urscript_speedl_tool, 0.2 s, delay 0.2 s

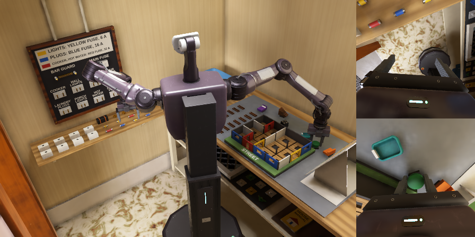R 711 1151 1360, 0 100 0, 94 0 -35, 42. L -395 1038 1582, 0 100 0, 99 0 15, 110. Base. Camera 1189, -4 56 83, 100 8 0

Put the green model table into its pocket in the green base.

speedl(in_tool([-0.002, -0.006, -0.138, 0.00, -0.02, -0.04]), a=5) # right
rq_move(179) # right
speedl(in_tool([0.000, 0.000, 0.000, 0.00, 0.00, 0.00]), a=5) # left
rq_move(0) # left
set_base([0.000, 0.000, 0.00])
